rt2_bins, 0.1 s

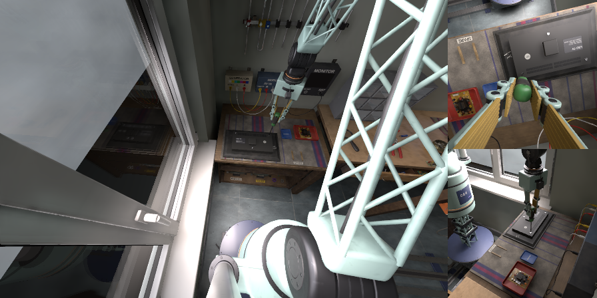R 712 -33 246, 0 0 -100, 35 94 0, 30. Camera 49 217 882, 54 5 -84, 9 -100 0

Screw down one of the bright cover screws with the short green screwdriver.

0 128 129 127 128 127 111 255
